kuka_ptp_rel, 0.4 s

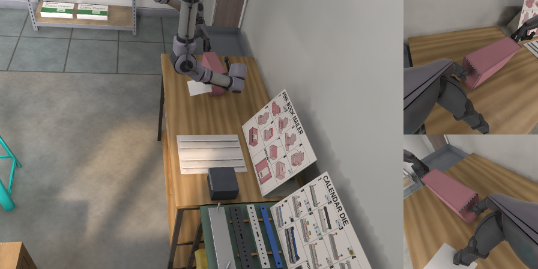R joints -9 6 75 -136 70 157, 274 -84 936, -57 41 -71, 81 41 -42, 96, tips 16 -7 123, 26 102 125, 5 106 125, -11 40 66, -27 38 59. L joints -12 22 69 -113 66 147, 266 218 934, -52 -46 -72, -85 38 37, 96, tips 15 12 123, 26 -107 124, 5 -106 125, -16 -107 122, -40 -101 104. Torso joints 747. Base. Camera -370 -1325 2039, 30 61 -73, 94 -30 14

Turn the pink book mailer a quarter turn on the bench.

R: SET_index({index_x 0.3, index_y 2.5, index_z -1.7})
L: SET_index({index_x -0.2, index_y 1.5, index_z 0.1})
